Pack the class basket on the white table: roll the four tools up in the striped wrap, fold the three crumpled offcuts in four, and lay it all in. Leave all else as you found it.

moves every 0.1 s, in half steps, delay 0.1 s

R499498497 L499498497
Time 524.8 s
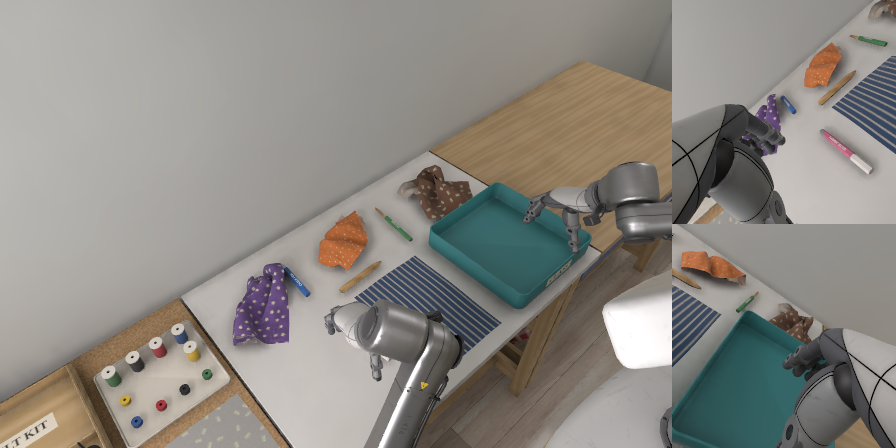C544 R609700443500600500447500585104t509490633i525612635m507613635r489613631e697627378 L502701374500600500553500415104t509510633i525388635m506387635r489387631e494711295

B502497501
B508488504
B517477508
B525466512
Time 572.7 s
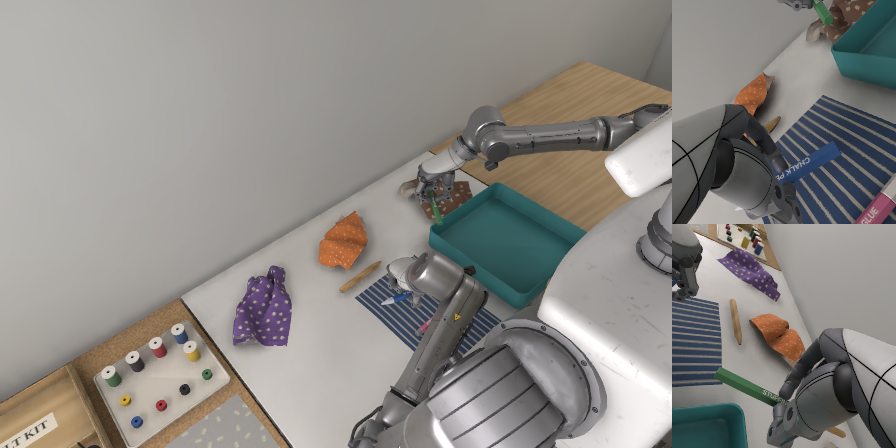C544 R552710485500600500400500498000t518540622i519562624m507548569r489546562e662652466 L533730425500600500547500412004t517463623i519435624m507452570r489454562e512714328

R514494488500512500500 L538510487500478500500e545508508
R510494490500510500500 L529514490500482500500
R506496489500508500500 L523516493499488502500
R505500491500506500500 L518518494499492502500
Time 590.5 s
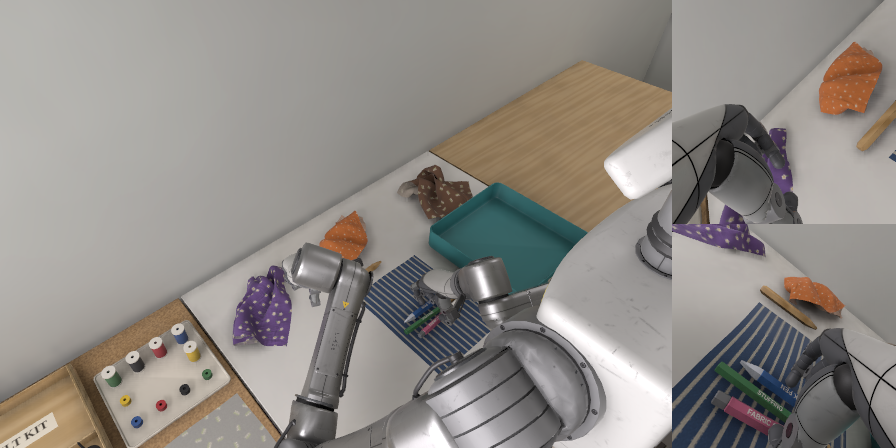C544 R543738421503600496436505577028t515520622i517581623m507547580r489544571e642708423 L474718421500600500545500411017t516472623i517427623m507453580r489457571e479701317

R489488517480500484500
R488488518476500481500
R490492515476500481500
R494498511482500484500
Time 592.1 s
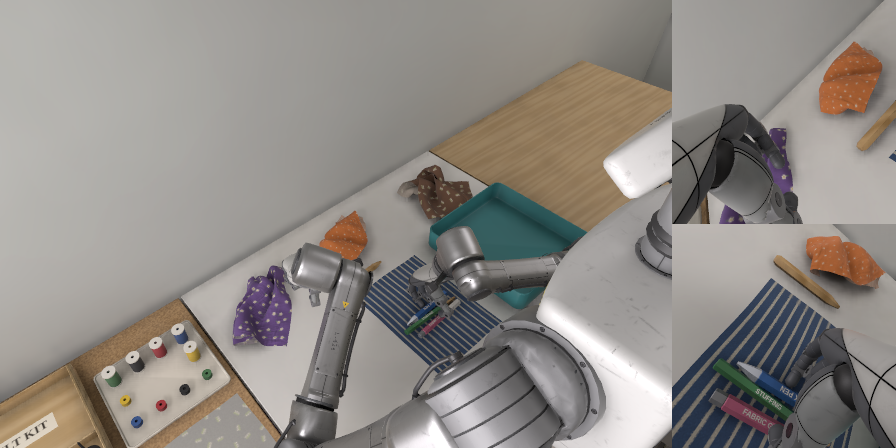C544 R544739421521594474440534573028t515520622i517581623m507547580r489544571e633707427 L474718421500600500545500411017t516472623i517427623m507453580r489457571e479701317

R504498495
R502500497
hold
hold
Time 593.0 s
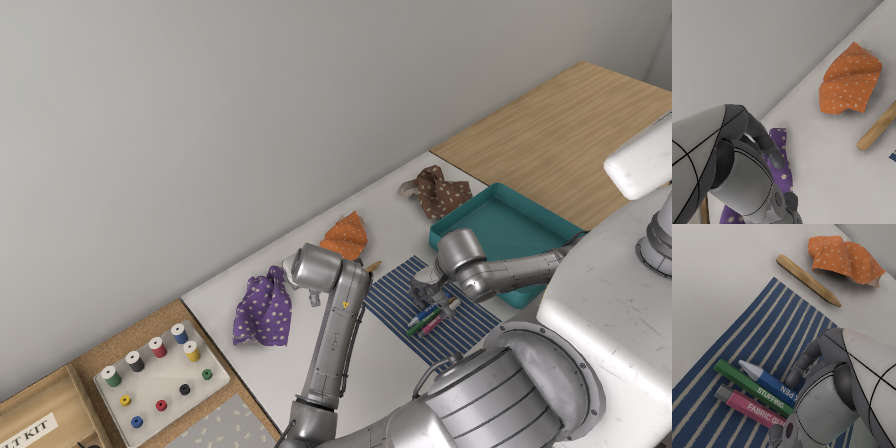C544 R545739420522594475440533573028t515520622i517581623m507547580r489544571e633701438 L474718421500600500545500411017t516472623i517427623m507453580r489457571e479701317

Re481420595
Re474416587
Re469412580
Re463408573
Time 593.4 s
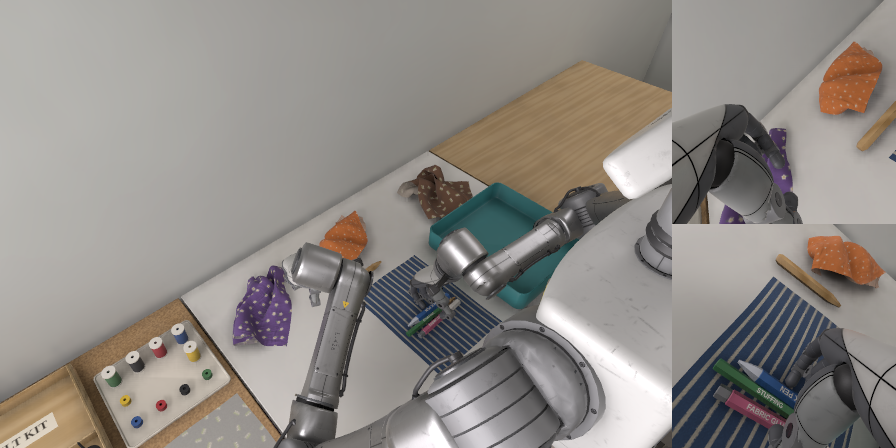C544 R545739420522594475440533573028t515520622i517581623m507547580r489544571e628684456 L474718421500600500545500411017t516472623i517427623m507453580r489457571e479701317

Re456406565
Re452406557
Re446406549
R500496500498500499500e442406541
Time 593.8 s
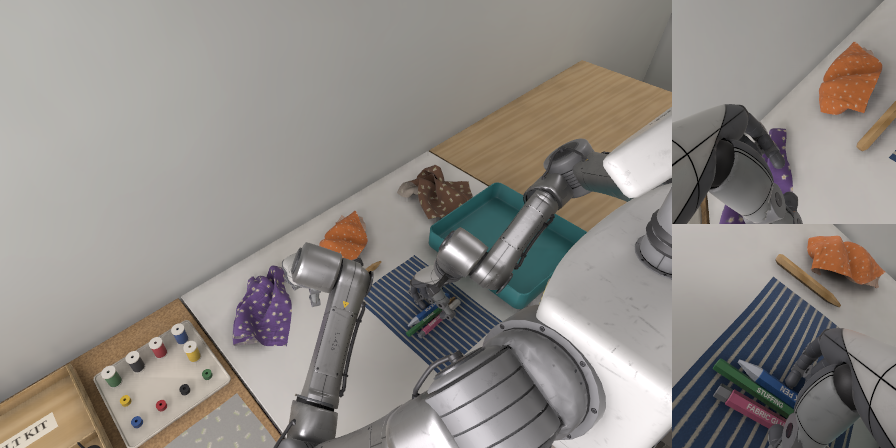C544 R545739420521594474440533573028t515520622i517581623m507547580r489544571e619664468 L474718421500600500545500411017t516472623i517427623m507453580r489457571e479701317

Re438404533
R501498498e433406523
R501496498e443424514
R500492500500500500500e472460506
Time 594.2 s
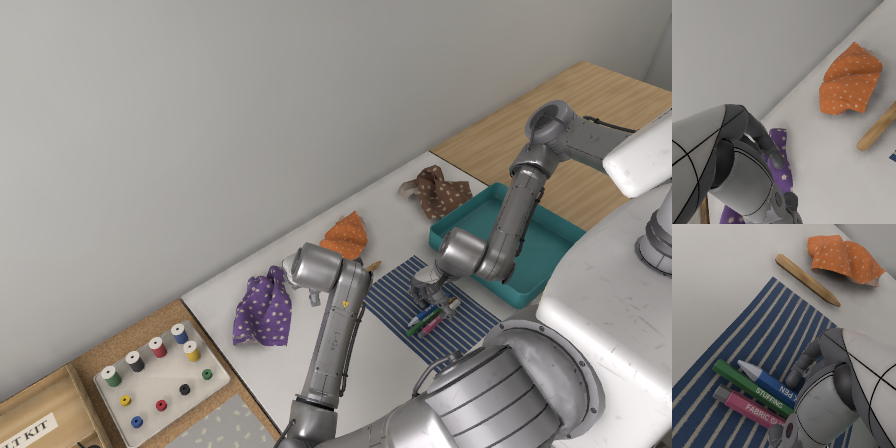C544 R545739420522594474440534573028t515520622i517581623m507547580r489544571e606646473 L474718421500600500545500411017t516472623i517427623m507453580r489457571e479701317

R502484501503500502500e495482503
R502474501505500504500
R502466504506500505500 L503498500
R502462507508500506500 L504500501
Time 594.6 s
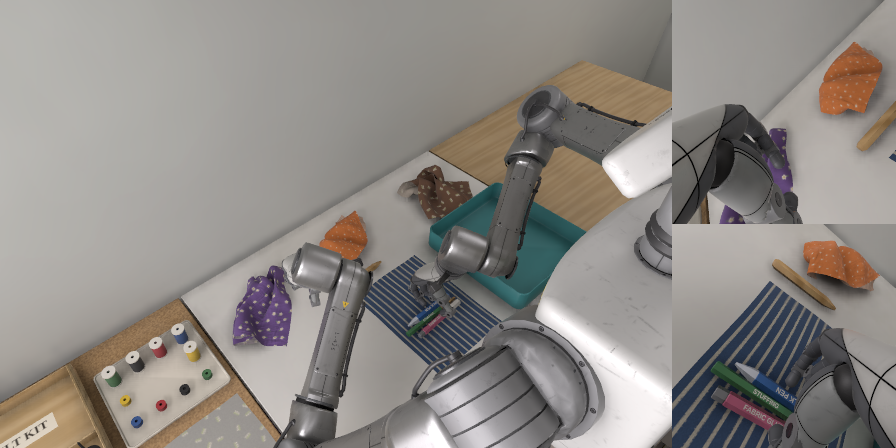C544 R545734421519595477440530574028t515520622i517581623m507547580r489544571e606643474 L474718421500600500545500411017t516472623i517427623m507453580r489457571e479701317

R513460513509498507500 L508502506500498500500
R528460522509496507500 L514504514500496500500
R544462532507494508500e559464516 L524506521500494500500e510504526
R555464541507492508500e574456516 L529508525500494500500
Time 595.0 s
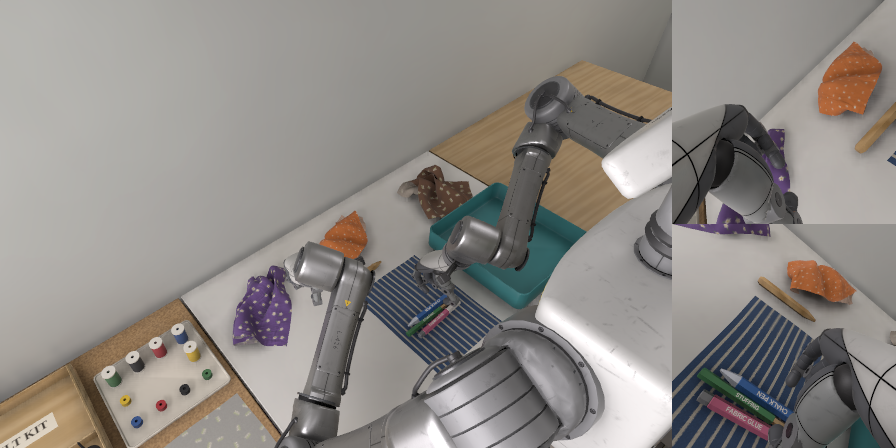C544 R549726426514598483436522574028t515520622i517581623m507547580r489544571e614637476 L476719424500600500547500412017t516472623i517427623m507453580r489457571e481701320

R560464543509492507500 L530510526500492500500
R560464543509492507500 L530508529502492501500
R556466539508492506500e576442504 L529510528502492501500
R551470535508492506500e516386505 L527510527500492500500
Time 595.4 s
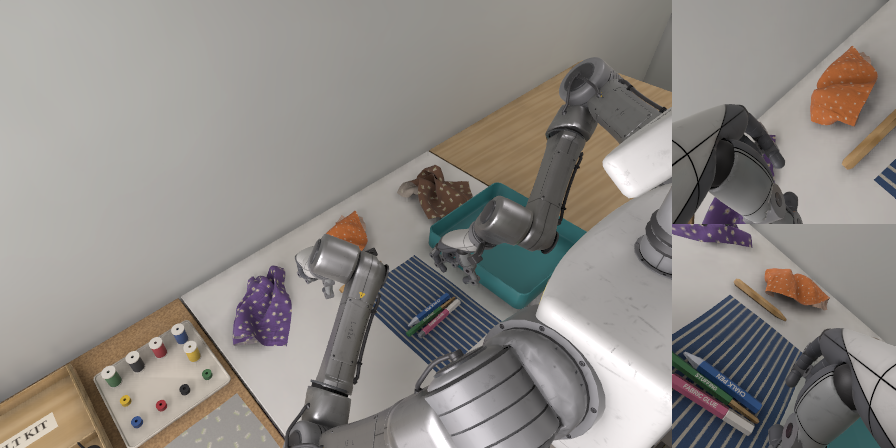C544 R560720435510599489431515571028t515520622i517581623m507547580r489544571e632628478 L482721430500600500551500414017t516472623i517427623m507453580r489457571e485703327

R549474534508492506500e482362501 L527512527500492500500
R554476532506492505500e501386493 L532514533500492500500
R559480529506492505500e544434489 L542518541500490500500
R561486526505490507500e589476484 L553520549502488501500
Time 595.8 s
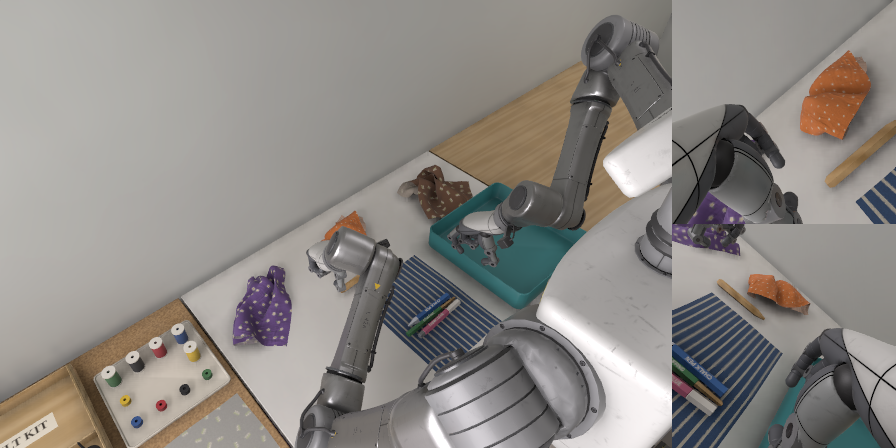C544 R571715442505600496426507567028t515520622i517581623m507547580r489544571e636606477 L488724437500600499557499418017t516472623i517427623m507453580r489457571e492704335

R561490523503490505500e611496479 L554522551502488501500e525492553
R555492518505492504500e608504473 L550524547500490500500e499478550
R543492514505492504500e594506472 L537526540500490500500e488474544
R525494507e564506477 L524526527503492500500e499484530
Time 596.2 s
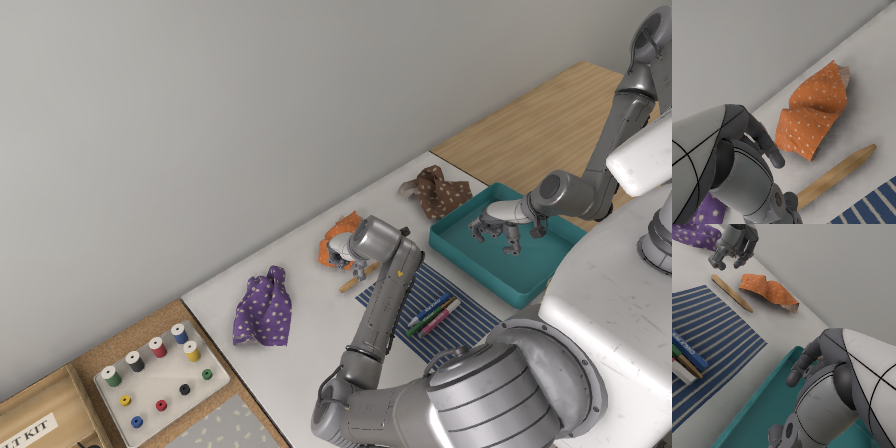C544 R584713448501600500421501562028t515520622i517581623m507547580r489544571e658606472 L500730449499600499564500423017t516472623i517427623m507453580r489457571e494701346

R513498503502498501500e537508486 L516524515
Re518508494 L509524507501498498500
R501498498 L506520502
L503512500500498500500
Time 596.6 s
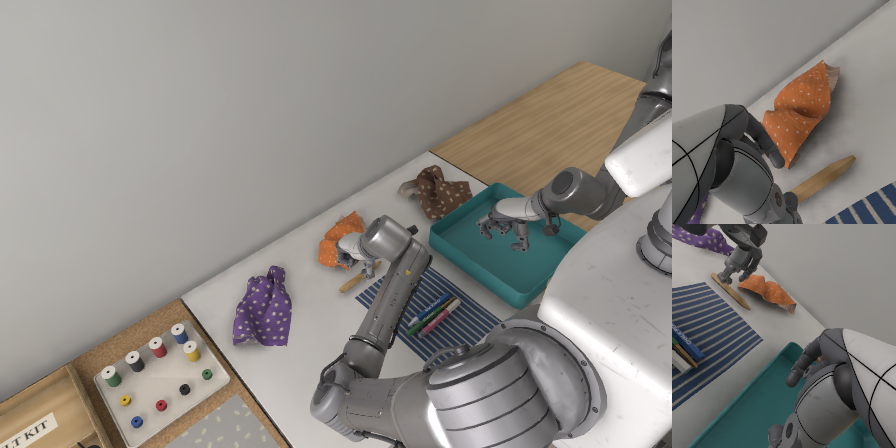C544 R586712449500600501421500561028t515520622i517581623m507547580r489544571e664607470 L502735451500600500566500425017t516472623i517427623m507453580r489457571e496701348

L501506498
L501502498
hold
hold
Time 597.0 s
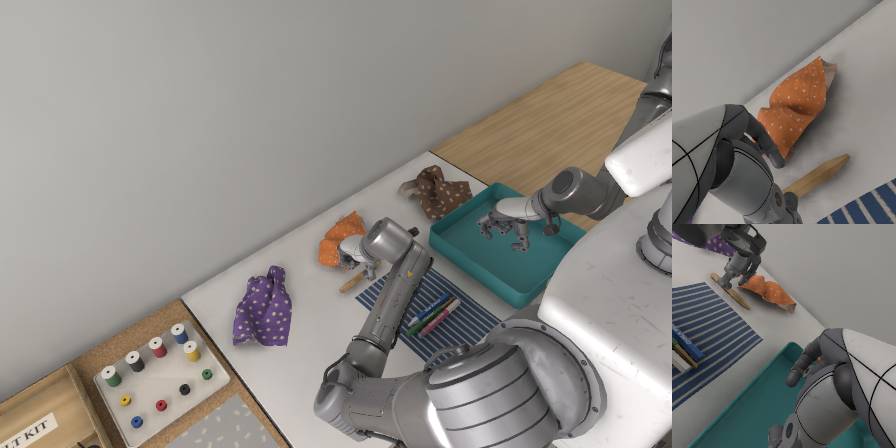C544 R586712449500600500421500561028t515520622i517581623m507547580r489544571e664607470 L503737452500600500566500425017t516472623i517427623m507453580r489457571e497701348

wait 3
R498498496 L497498498
hold
L498498496
hold
hold
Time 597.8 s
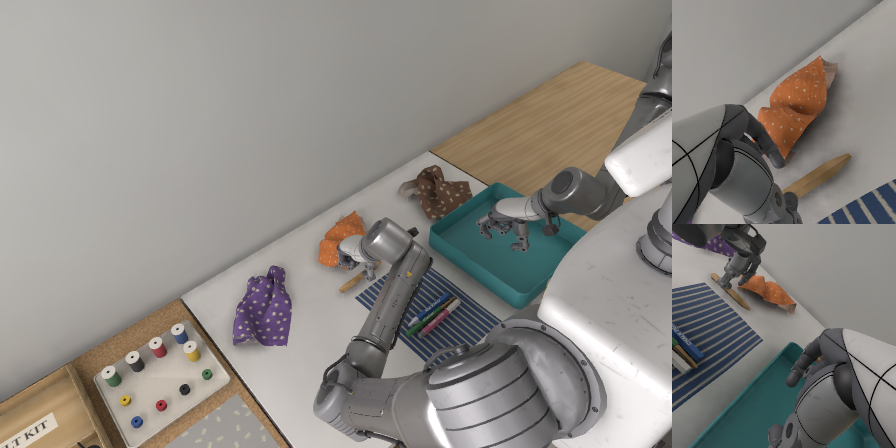C544 R585712449500600500421500561028t515520622i517581623m507547580r489544571e663608470 L503737451500600500566500425017t516472623i517427623m507453580r489457571e496701348

L500500497
L500502497
L500508497
L498512496
L498516496
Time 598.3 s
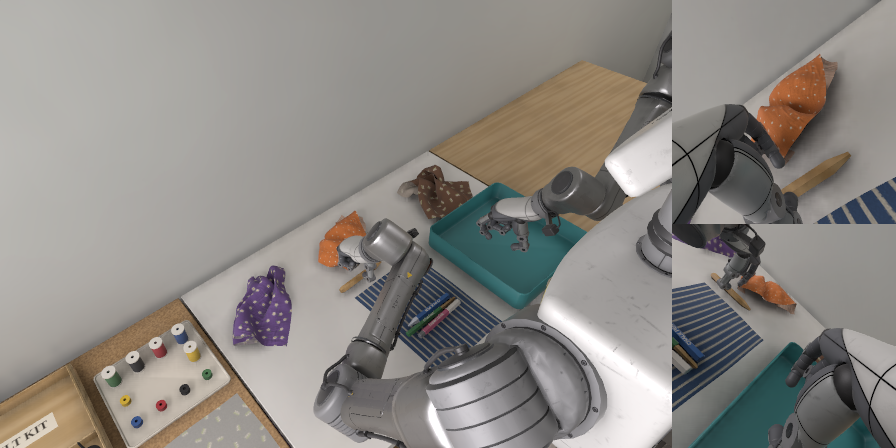C544 R585712449500600500421500561028t515520622i517581623m507547580r489544571e663608470 L502738451500600500566500425017t516472623i517427623m507453580r489457571e497702347

L498516496
L498516496
L498514496
L498508496
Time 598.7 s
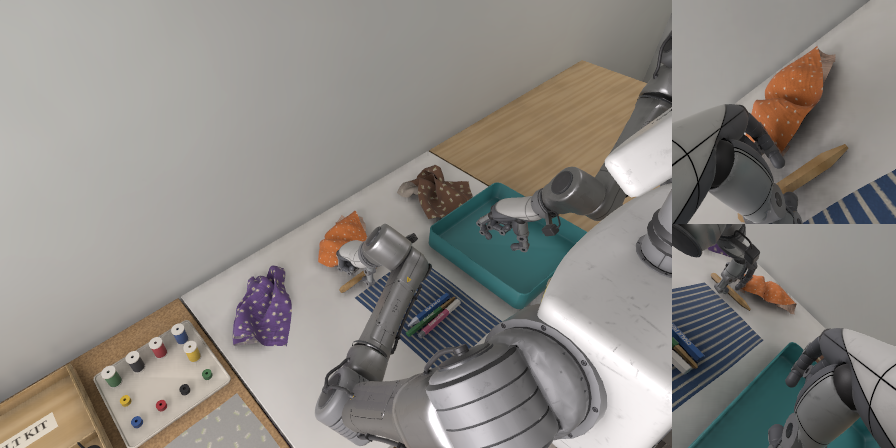C544 R585712449500600500421500561028t515520622i517581623m507547580r489544571e663608470 L502742451500600500566500425017t516472623i517427623m507453580r489457571e497703346

L500504497
L500502497
Li500499501
hold
hold
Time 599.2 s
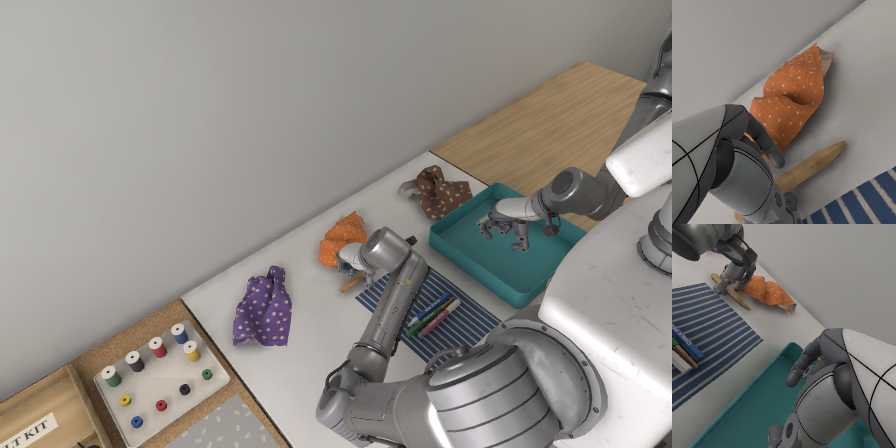C544 R585712449500600500421500561028t515520622i517581623m507547580r489544571e663608470 L502743451500600500566500425017t516472622i518427623m507453580r489457571e497703346

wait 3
Lt501497500i500502501
Lt501495500i500504501
Lt501495500
Lt501495500i501505500
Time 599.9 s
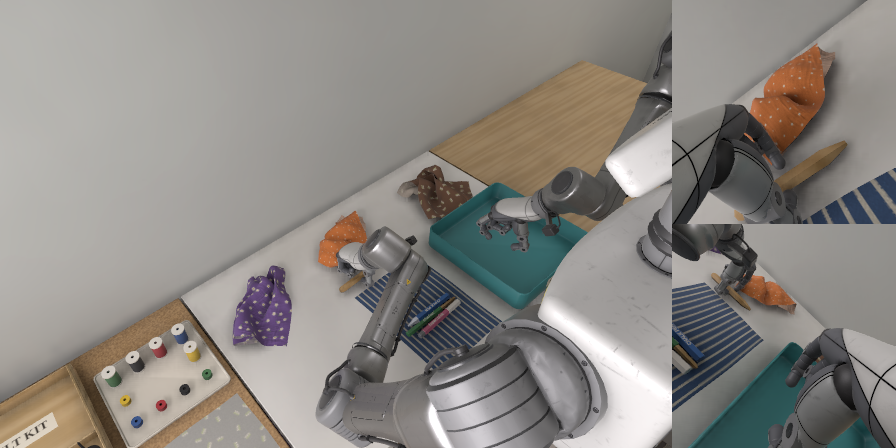C544 R585712449500600500421500561028t515520622i517581623m507547580r489544571e663608470 L502742451500600500566500425011t517469622i518429624m507453580r489457571e497703346

Lt501495500i501505500
Lt501495500i501505500
Lt501495500i500504500
Lt500498499i500502499
Lt500495498i500504498m500500497r500499497
